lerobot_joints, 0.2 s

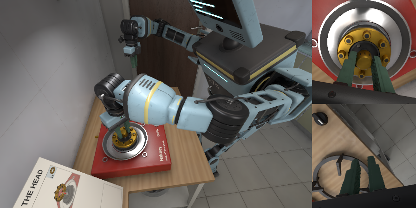R joints 141 58 -93 102 -76 102 -93, 492 -330 1018, -1 -1 -100, -66 -75 1, 14. L joints 132 13 -95 56 100 -94 159, 641 112 970, 0 0 -100, 90 44 -1, 27. Torso joints 358. Base. Camera 627 473 1415, -24 -71 -67, -94 33 -2
{"right_j1.pos": 141.3, "right_j2.pos": 58.3, "right_j3.pos": -93.4, "right_j4.pos": 102.2, "right_j5.pos": -76.3, "right_j6.pos": 102.1, "right_j7.pos": -93.5, "right_grip.pos": 13, "left_j1.pos": 131.6, "left_j2.pos": 13.2, "left_j3.pos": -94.6, "left_j4.pos": 56.1, "left_j5.pos": 100.4, "left_j6.pos": -94.3, "left_j7.pos": 159.0, "left_grip.pos": 24, "t1.pos": 357.8, "forward.pos": 0.0, "left.pos": 0.0, "turn_left.pos": 0.0}

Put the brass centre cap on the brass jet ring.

{"right_j1.pos": 141.3, "right_j2.pos": 58.3, "right_j3.pos": -93.4, "right_j4.pos": 102.1, "right_j5.pos": -76.3, "right_j6.pos": 102.1, "right_j7.pos": -93.5, "right_grip.pos": 13, "left_j1.pos": 131.3, "left_j2.pos": 13.2, "left_j3.pos": -94.6, "left_j4.pos": 56.0, "left_j5.pos": 100.3, "left_j6.pos": -94.1, "left_j7.pos": 158.9, "left_grip.pos": 1, "t1.pos": 357.8, "forward.pos": -0.2, "left.pos": -0.1, "turn_left.pos": 0.0}
